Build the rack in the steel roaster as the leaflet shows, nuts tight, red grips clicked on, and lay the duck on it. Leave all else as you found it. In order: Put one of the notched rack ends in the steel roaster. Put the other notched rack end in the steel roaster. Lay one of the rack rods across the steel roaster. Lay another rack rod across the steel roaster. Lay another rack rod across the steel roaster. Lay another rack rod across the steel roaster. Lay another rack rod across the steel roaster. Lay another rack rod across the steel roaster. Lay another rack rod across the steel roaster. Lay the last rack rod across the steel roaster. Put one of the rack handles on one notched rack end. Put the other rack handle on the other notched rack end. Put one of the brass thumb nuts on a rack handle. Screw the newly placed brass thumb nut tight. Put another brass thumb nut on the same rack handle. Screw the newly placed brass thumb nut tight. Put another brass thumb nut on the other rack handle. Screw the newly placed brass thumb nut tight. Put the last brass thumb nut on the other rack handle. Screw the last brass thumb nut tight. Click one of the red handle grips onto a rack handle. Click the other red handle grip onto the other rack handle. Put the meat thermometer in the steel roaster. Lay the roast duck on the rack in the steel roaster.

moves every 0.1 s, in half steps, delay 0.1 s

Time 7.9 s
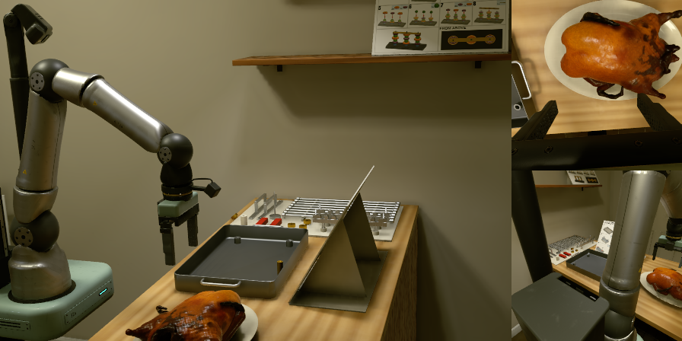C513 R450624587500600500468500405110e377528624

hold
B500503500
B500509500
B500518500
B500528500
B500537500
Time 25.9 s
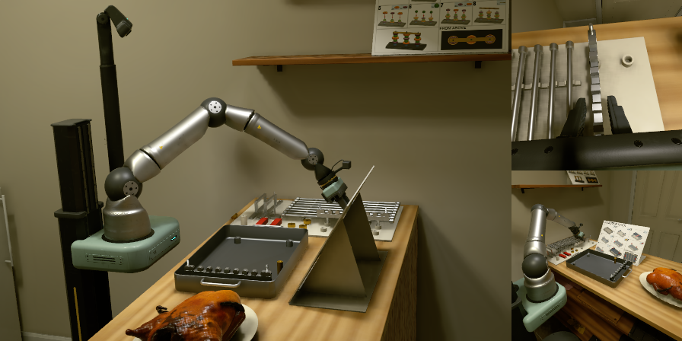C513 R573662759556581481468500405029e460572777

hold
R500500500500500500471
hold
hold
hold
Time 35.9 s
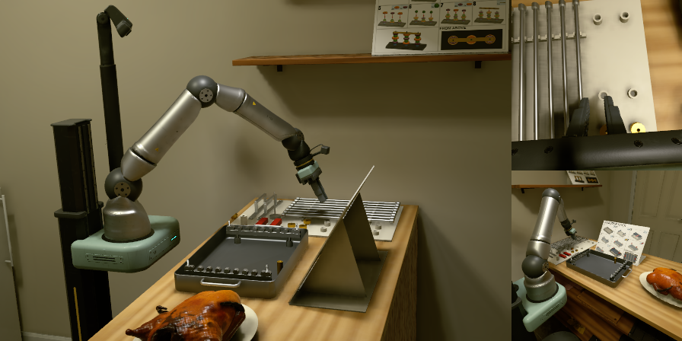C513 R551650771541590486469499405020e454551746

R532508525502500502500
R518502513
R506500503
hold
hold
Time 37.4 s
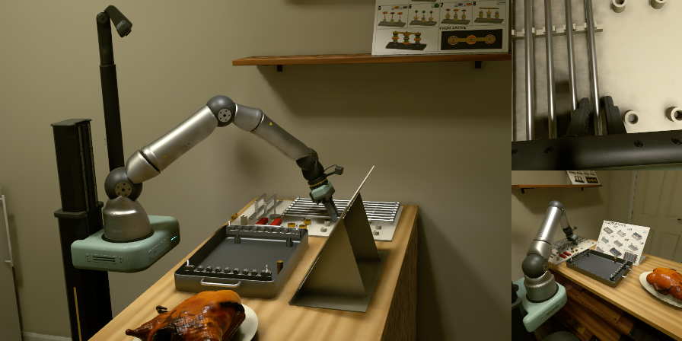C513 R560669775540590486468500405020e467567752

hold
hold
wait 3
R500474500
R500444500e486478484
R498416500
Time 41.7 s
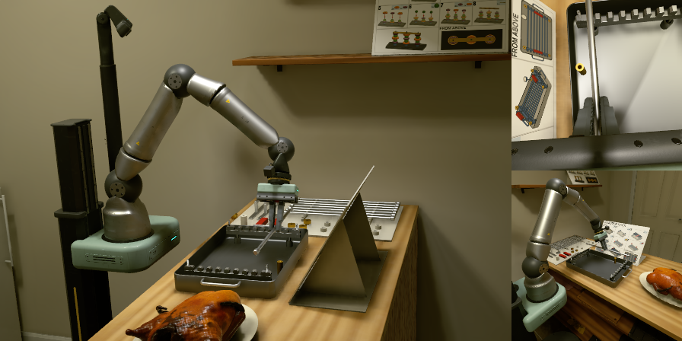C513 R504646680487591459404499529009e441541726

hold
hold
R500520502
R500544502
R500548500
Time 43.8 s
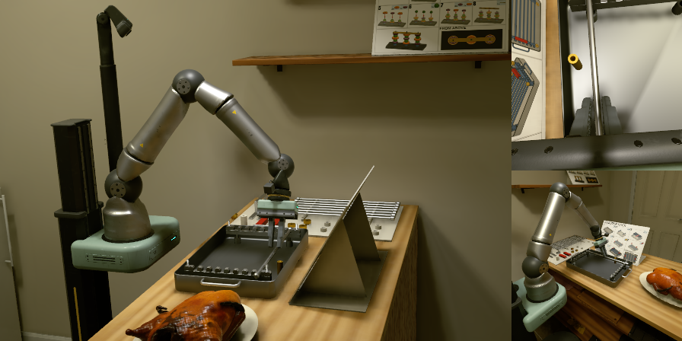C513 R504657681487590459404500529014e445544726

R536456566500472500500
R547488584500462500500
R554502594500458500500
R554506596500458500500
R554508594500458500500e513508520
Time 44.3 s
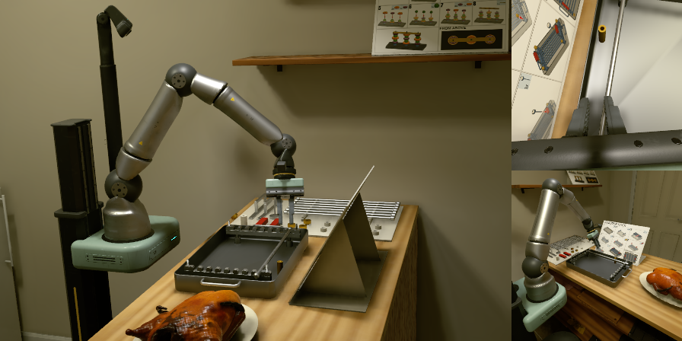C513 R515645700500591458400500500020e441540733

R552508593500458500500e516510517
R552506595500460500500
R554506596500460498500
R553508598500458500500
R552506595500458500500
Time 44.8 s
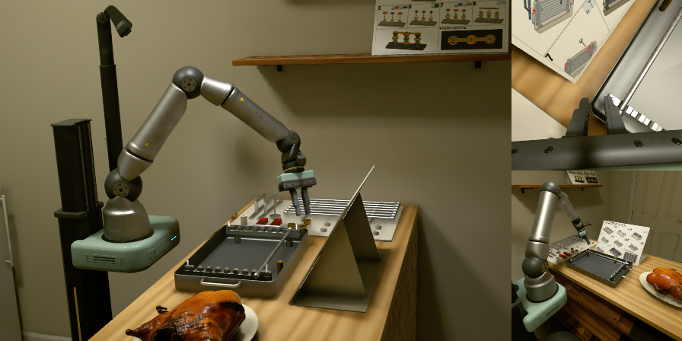C513 R530647726517590461408500461020e445543739

R552506595500460500500
R551506597500460498500
R551508597500458498500
R551506597502458500500
R552506595502460500500e533534511
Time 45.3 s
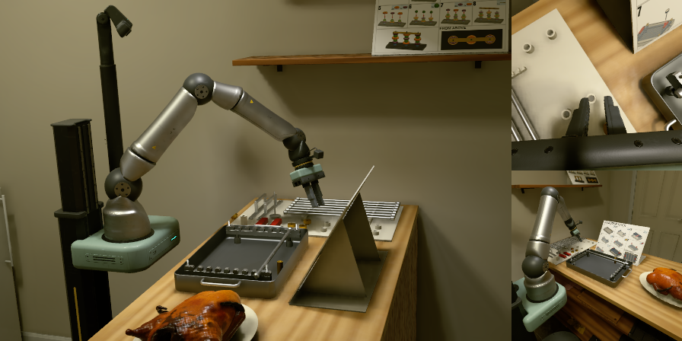C513 R544649754531590470431500428020e452549746

R550506595500460500500e534536514
R545506588500462500500e532536517
R538506577500468498500e526534516
R530504555500476498500
R518502537500484500500
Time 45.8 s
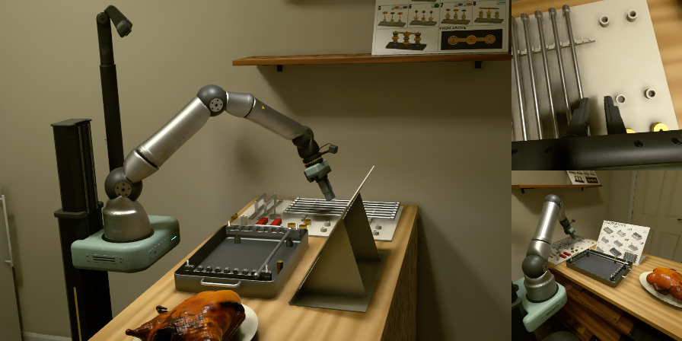C513 R557651779539591483461499408020e461560751

R509500518
R503500507502498498500
hold
R500500498500500500500
hold
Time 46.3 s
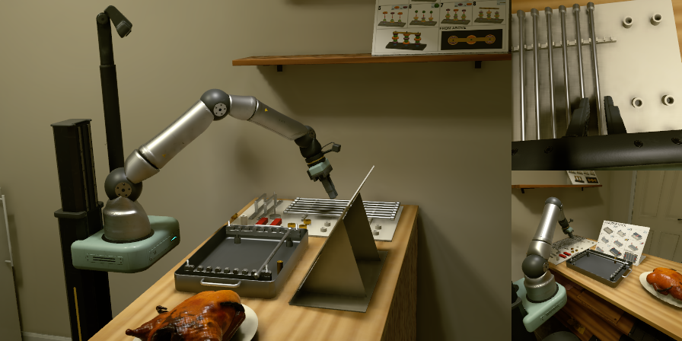C513 R559651784540590487468500405020e463562751

R500500500
R500504500
R506526499
R511548496
R513558494
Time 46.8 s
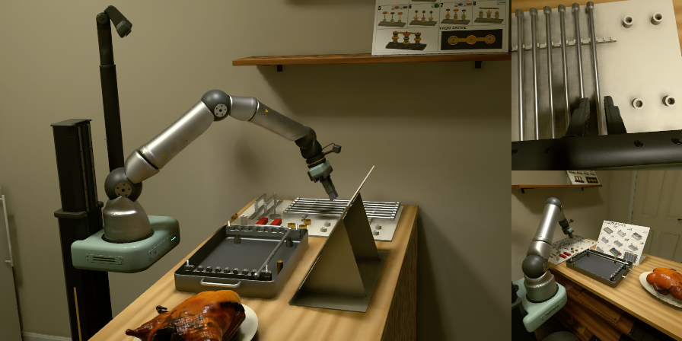C513 R560653783540590486468500405020e464563752

R511554496
R507550497
R502540500
R500522500
hold
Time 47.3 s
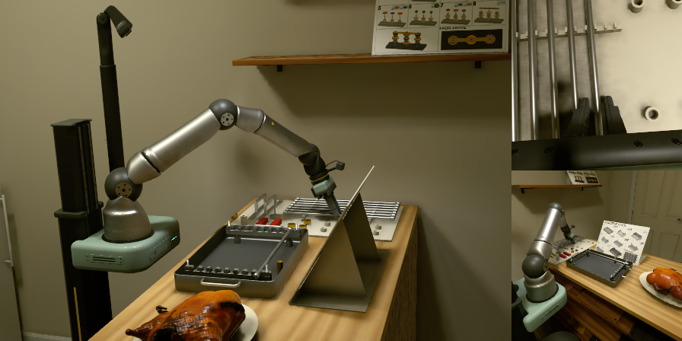C513 R562667783540591486468500405020e468571754

hold
R500500498500500500480
hold
R500500500
hold
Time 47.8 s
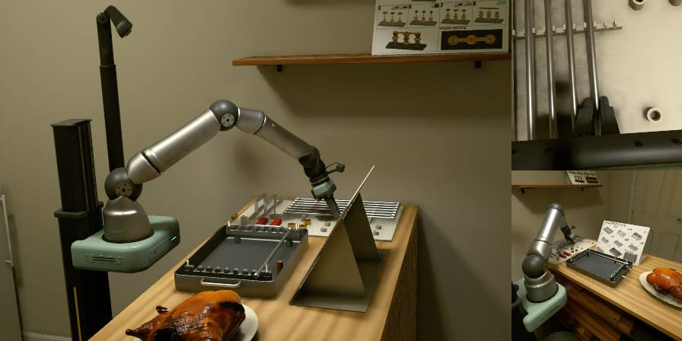C513 R562668782540591486468500405009e469571754

hold
hold
R500472500
R498444500
R486430498500506500500
R472432498500514500500
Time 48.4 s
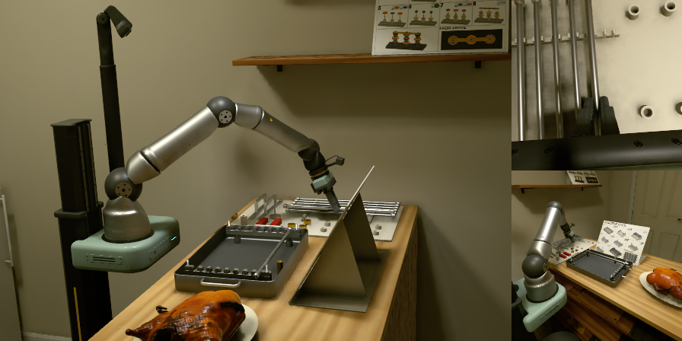C513 R562660782540591486467500406009e467568753

R462444498500524500500
R458462495500534500500e474470510
R454476495500536500500
R450478494500536500500
R446478493500536502500
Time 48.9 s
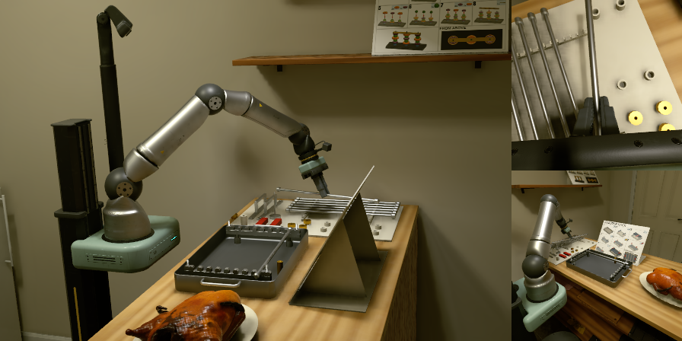C513 R552649781536590477445500416009e459558755

R447480488500536502500
R447480479500538500500
R448480467500538500500
R448482457500536502500
R450484443500536502500
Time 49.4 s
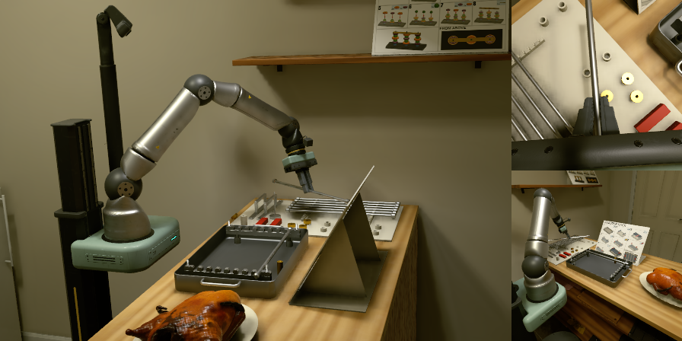C513 R536643775524591465417500444009e451551757

R449482427500536500500
R447482413500534500500
R450484405500530500500
R457488400500528502500
R461490399500526502500
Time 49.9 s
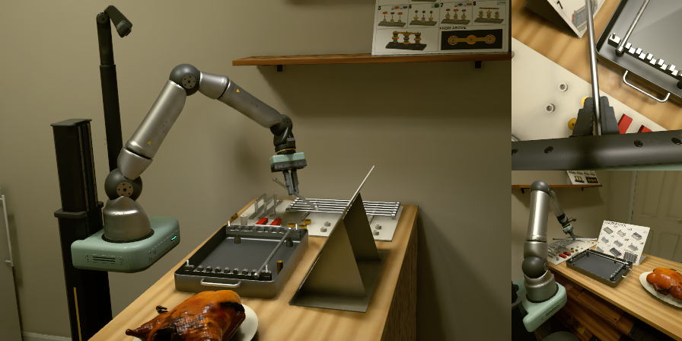C513 R522639752512591460404500473009e441542750

R463490399498524500500
R465490399498524500500
R465490399500524500500
R466490397500524500500
R466490397500522500500
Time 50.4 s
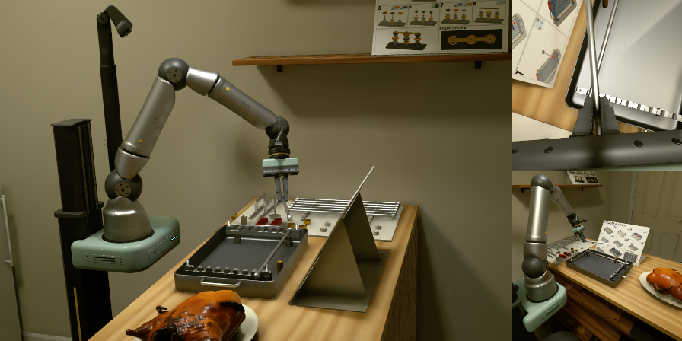C513 R512636724502591458400500497009e434536742

R467492400500522502500
R467490400500524502500
R465492399500524500500e491496466
R465500401500524500500
R471524414498520500500
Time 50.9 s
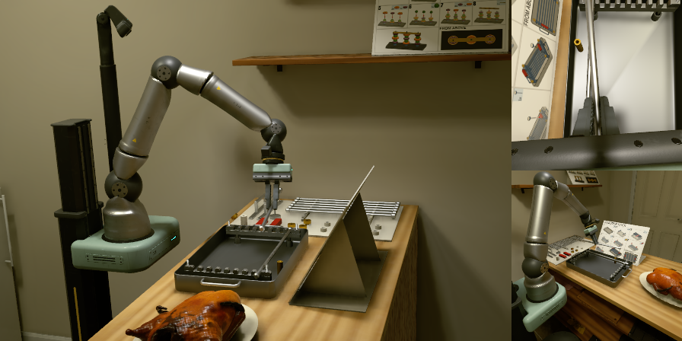C513 R503634698493591459401500517009e430534733

R480548434498514500500
R488556464500508500500
R496548487
R498526498
R500508500
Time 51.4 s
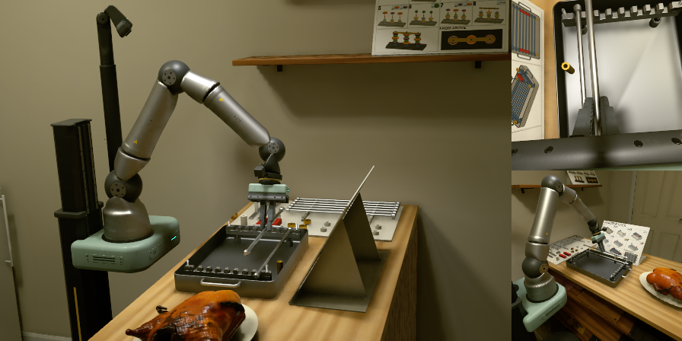C513 R498646683488591460404500529009e436537728

hold
hold
R502522500
R502544500
R502548500
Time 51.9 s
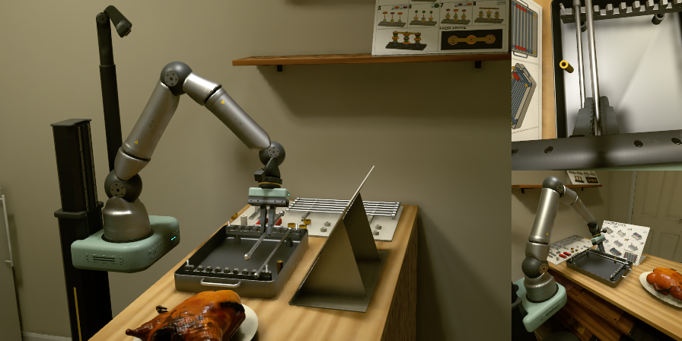C513 R498650683488591460404500529009e438538728

R500542500498500500500
R500536500
R500532500
R500518500
hold
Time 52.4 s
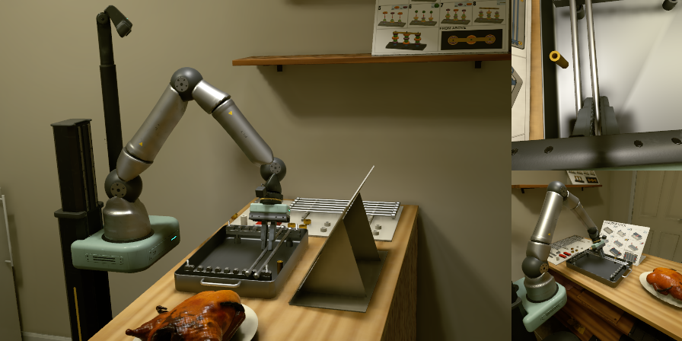C513 R498660683488590459404500529009e445543728

hold
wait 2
R500500500500500500510
R500500500500500500505
hold
hold
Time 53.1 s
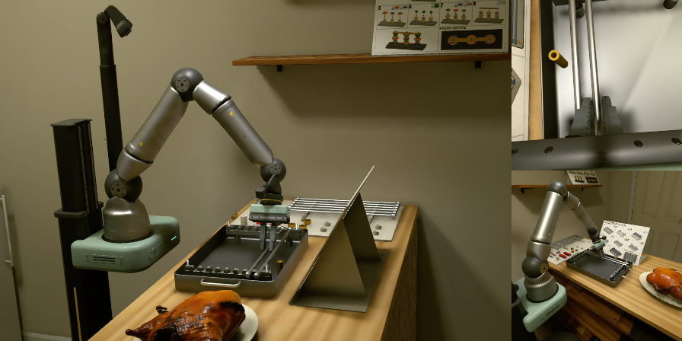C513 R498660683488590459404500529014e445543728

R500486500
R500462500
R505440509500496500500
R516426527500490500500
R529440549500482500506
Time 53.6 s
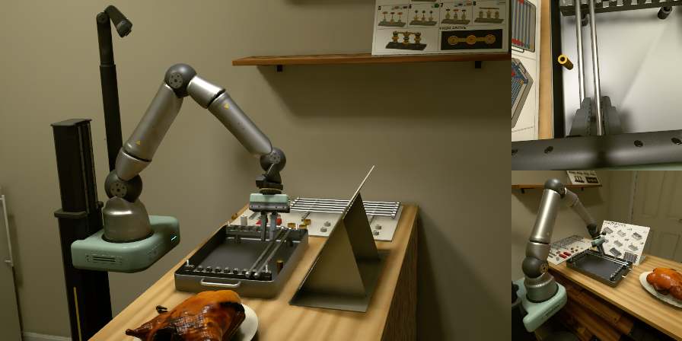C513 R499650685489590459404500526014e440540729

R543472572500470500500
R553496585500462502500
R555506590500462502500e513508518
R555508590500464500500
R557506590500462498500
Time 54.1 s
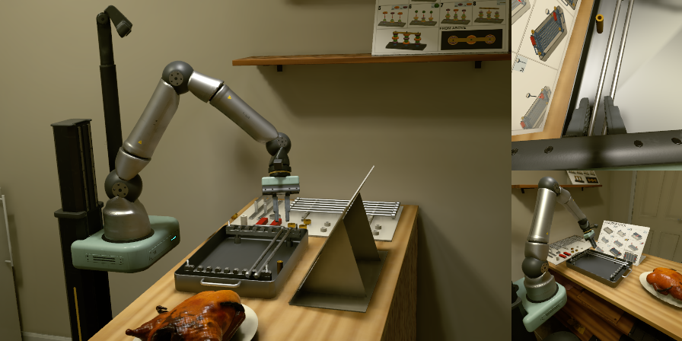C513 R512645706501590457400499496020e438538735

R554506592500462500500
R555506590500462500500
R555506590502462500500
R554506592502462500500
R556506592500462498500
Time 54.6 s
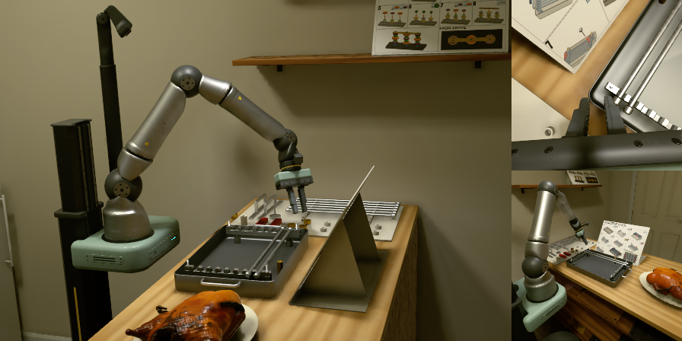C513 R528647731516591461408499460020e443542741

R554508592500464498500
R554506592500464500500
R554506592500462500500
R552506591500462500500e532530515
R552506591500462500500e534534514
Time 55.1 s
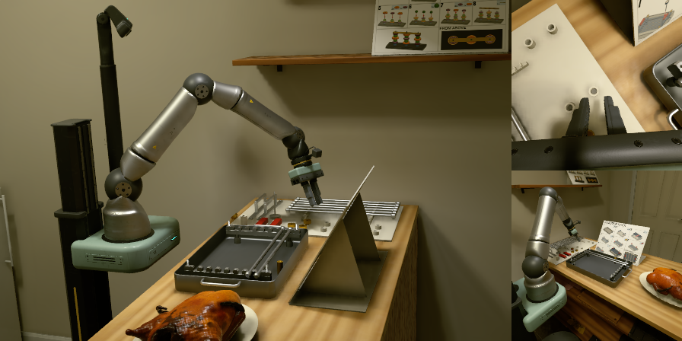C513 R543649757529591469428499430020e451549748

R554508592500462498500
R554508596500462498500
R549506587500466500500
R543504576502470500500
R535502562502474498500
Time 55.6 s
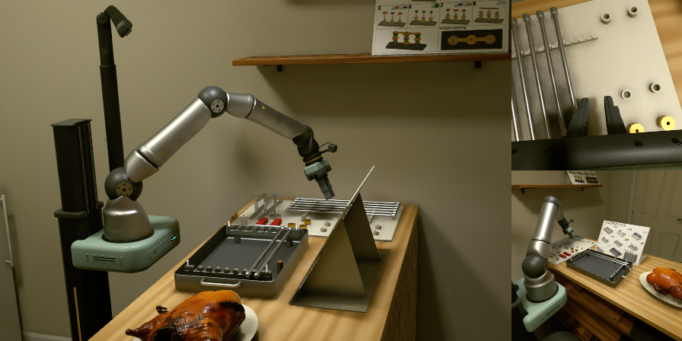C513 R556650780537591480454499411020e461560754

R526502543500482498500
R514502525500490500500
hold
hold
hold
R507526497
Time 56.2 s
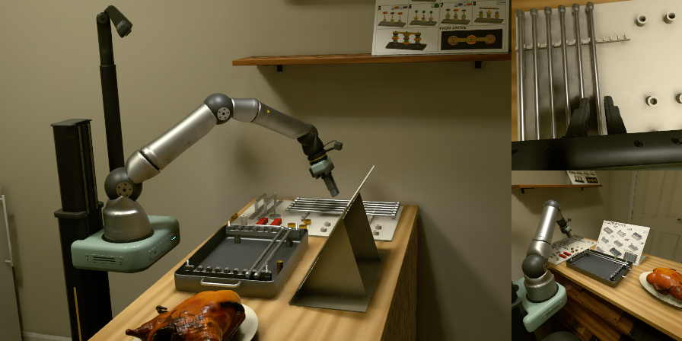C513 R562651791540591486468500405020e465566757

R513552496
R515562496
R513554496500498498500
R507548497
R502540498
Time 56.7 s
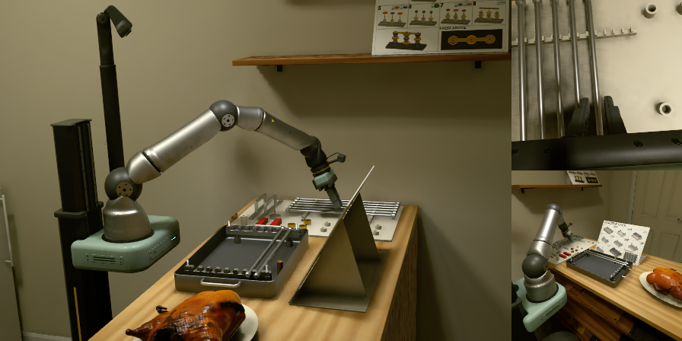C513 R565663790540590486468500405020e469572758

R500522500
R500506500
hold
R500500500500500500480
hold
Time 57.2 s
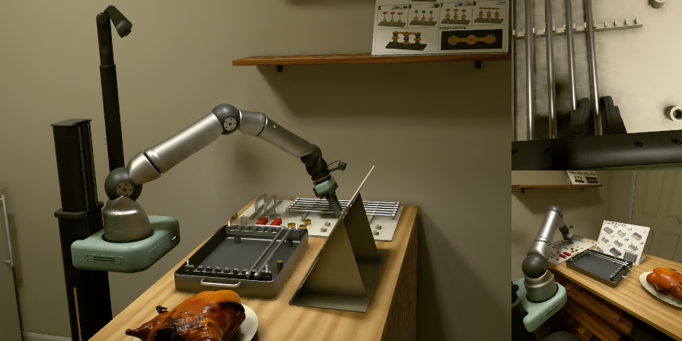C513 R565668789541590486468500405020e470575759

hold
hold
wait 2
R500472500
R500444500e492478487
R498418500
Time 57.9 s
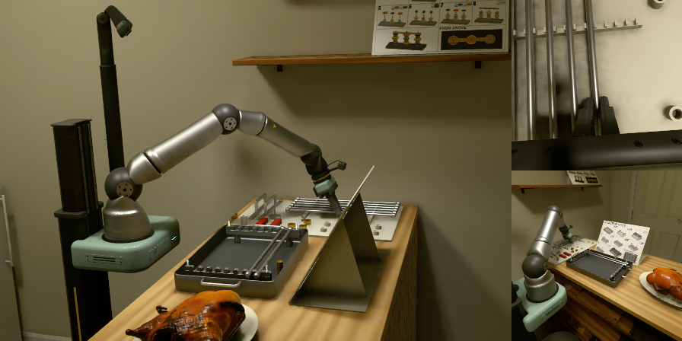C513 R565668789540590486468500405009e469574758

R495406495
R482398485
R472404475500502500500
R459420465500514500500
R448436455500526502500
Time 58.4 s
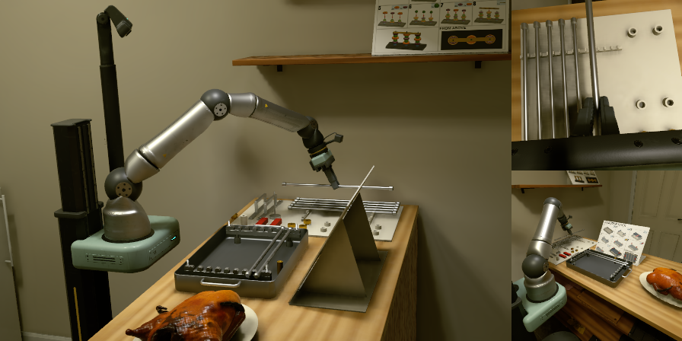C513 R561641786541590486468500405009e462561753

R438452446500532502500
R429466438500536500500
R422476433500536500500
R418484428500534502500e443452477
R419492426500534502500e443458475
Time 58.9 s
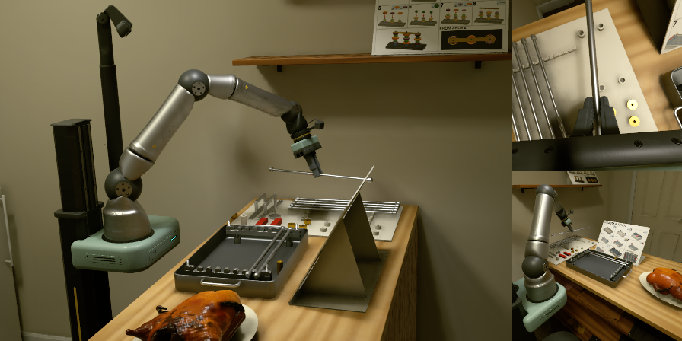C513 R545629773536590476444501417009e446545749

R421494425500534500500
R423498421500534500500
R428502418500536502500
R435508415500536502500
R439512413500534502500
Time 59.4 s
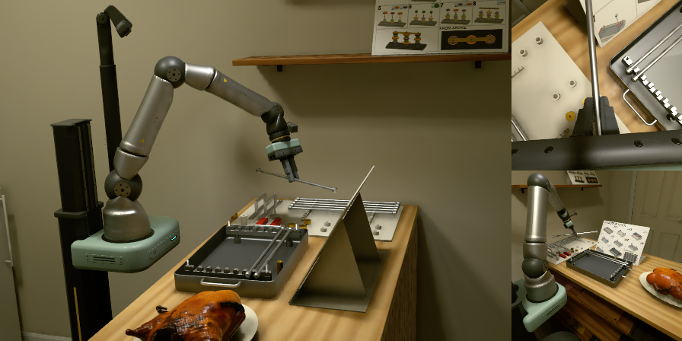C513 R522627749525590465418500443009e430534743

R445514414500534500500
R451518415500536500500
R455522414500538502500
R459524412498538502500
R462526411498536500500
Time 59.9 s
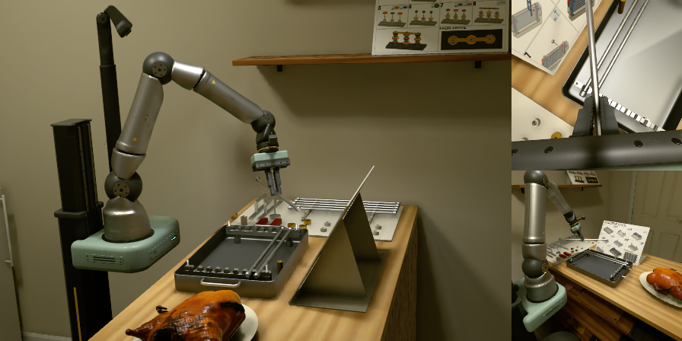C513 R507632725511591459403500474009e423531738

R464530409500536500500
R468534408500536500500
R472536406500536500500
R472532410500534500500
R474530419500530500500
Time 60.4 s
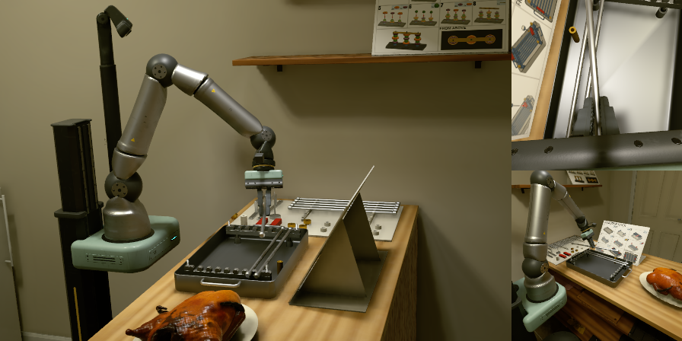C513 R497641700496591458400500509009e427533733

R481524438500524500500
R488514460500516500500
R493506481
R497502493498502500500
hold
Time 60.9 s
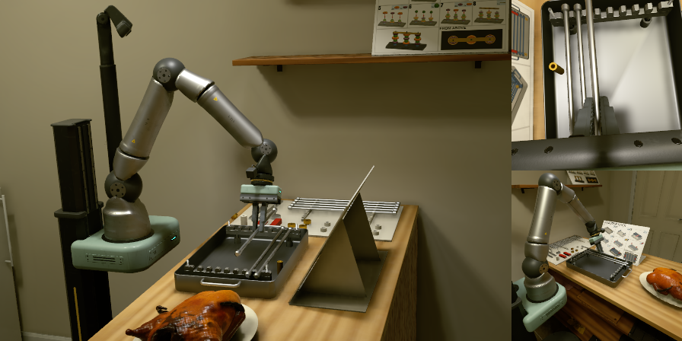C513 R492646685488591460404500529009e432536729

hold
R500522502
R500544502
R502550500
R502542500e524514490
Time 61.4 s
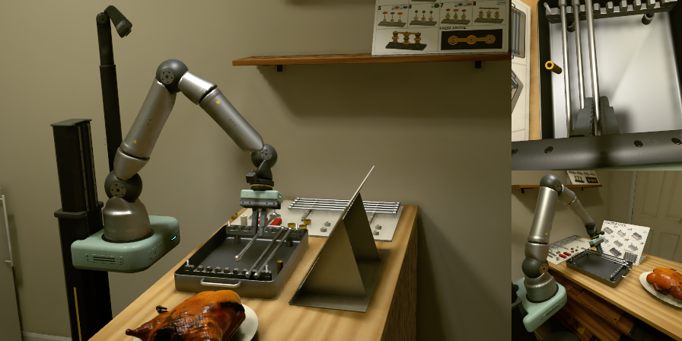C513 R492651685487590459404500529009e435537729

R500536500
R500532500502500500500
R500520502
hold
hold
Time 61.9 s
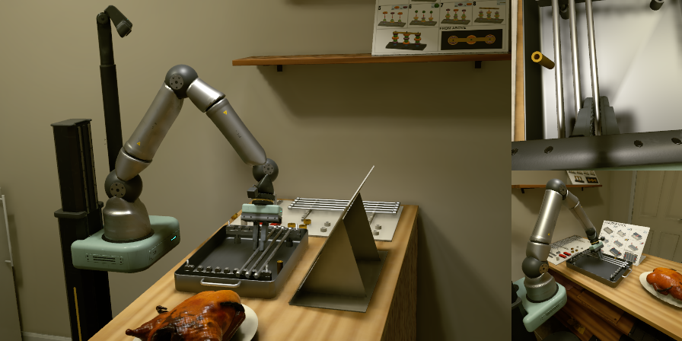C513 R492661685487590459404500529009e441541727

hold
R500500500500500500510
R500500500500500500505
R500496500
R500474500
